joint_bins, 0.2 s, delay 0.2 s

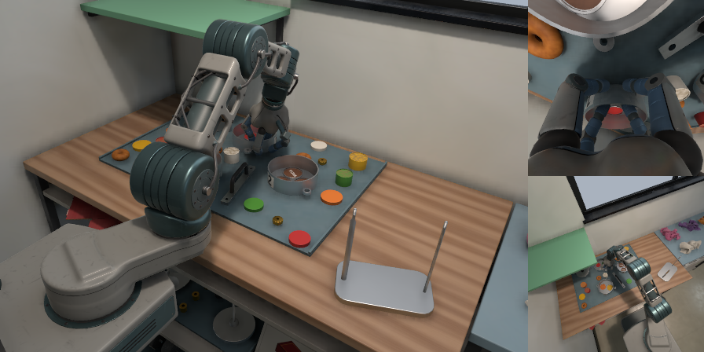R joints 22 -29 44 81 -21 41 -80, 716 96 41, 19 29 -94, -24 94 24, 37, tips 0 -27 157, 29 0 157, 0 29 157, -29 0 157. Torso joints 582. Base. Camera -223 -524 667, 70 46 -55, 56 -83 2

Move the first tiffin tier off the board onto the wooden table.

128 128 128 128 128 128 128 38 128 130 128 126 128 128 128 126 128 130 128 128 128 128 128 128
